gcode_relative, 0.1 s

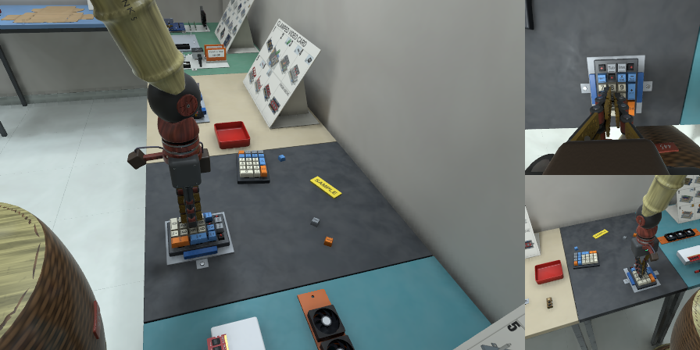R 400 134 58, 0 0 -100, -9 -100 0, 5. Camera 349 -346 552, 31 72 -62, 93 -37 5

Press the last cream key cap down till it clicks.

G91 G1 X-0.7 Y-0.3 Z-3.5 A0.0 B0.0 C0.0 S7.5
